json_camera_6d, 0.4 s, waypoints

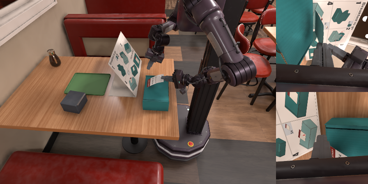R 70 -161 1135, -33 65 68, 94 31 16, 0. L 156 -84 1065, -85 -11 51, -29 -71 -64, 0. Base. Camera 835, -4 -72 -69
{"right": {"position": [0.070, -0.161, 1.135], "rotation": [0.107, -0.693, 0.713, 0.937, 0.311, 0.161], "gripper": 0.000}, "left": {"position": [0.156, -0.084, 1.065], "rotation": [-0.431, 0.698, -0.573, -0.295, -0.708, -0.641], "gripper": 0.000}, "base": [0.000, 0.000, 0.000]}

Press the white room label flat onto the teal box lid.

{"right": {"position": [0.071, -0.116, 1.105], "rotation": [0.107, -0.693, 0.713, 0.937, 0.310, 0.160], "gripper": 0.000}, "left": {"position": [0.161, -0.064, 1.084], "rotation": [-0.429, 0.703, -0.567, -0.307, -0.704, -0.640], "gripper": 0.000}, "base": [0.000, 0.000, 0.000]}
